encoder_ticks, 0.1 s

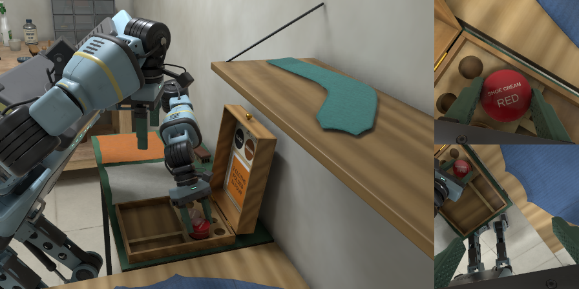R joints 170 43 -95 91 127 -115 55, 432 -249 399, 0 0 -100, 0 -100 0, 110. L joints 128 7 -103 92 -106 55 45, 544 -108 55, 35 -36 -86, -73 -68 -1, 58. Torso joints 333. Base. Camera 621 -1094 799, -4 90 -44, 100 7 6
3978,2535,963,3079,3496,737,2672,110,3509,2128,881,3097,840,2677,2565,58,333,0,0,2048

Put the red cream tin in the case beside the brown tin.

3978,2535,963,3079,3496,737,2672,110,3507,2127,879,3098,836,2676,2568,53,333,0,0,2048
